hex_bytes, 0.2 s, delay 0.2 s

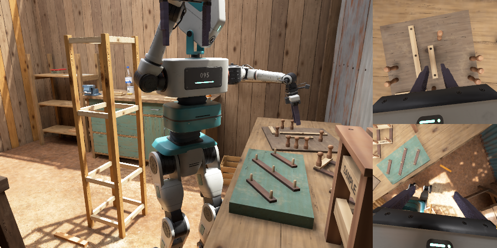R 1 -29 833, 0 100 0, -87 0 -50, 128. L 646 401 1459, 26 97 -5, -16 -1 -99, 40. Base. Camera 515, 0 27 96, 100 1 0

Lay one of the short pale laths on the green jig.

8008008008008008000007FB7FE808800800800B04800800800
